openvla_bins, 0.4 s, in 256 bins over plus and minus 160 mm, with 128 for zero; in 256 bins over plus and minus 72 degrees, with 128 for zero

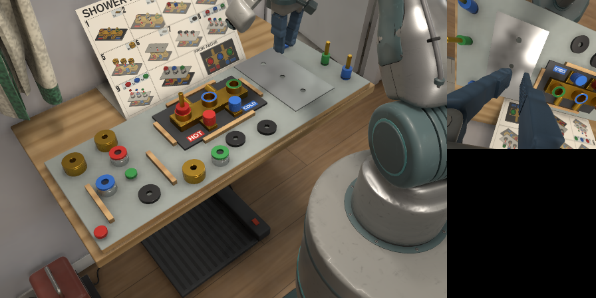R 149 -268 1106, 4 69 73, -77 48 -42, 19. Camera 773, -4 -68 -73

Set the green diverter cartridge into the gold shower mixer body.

195 100 157 127 127 128 55
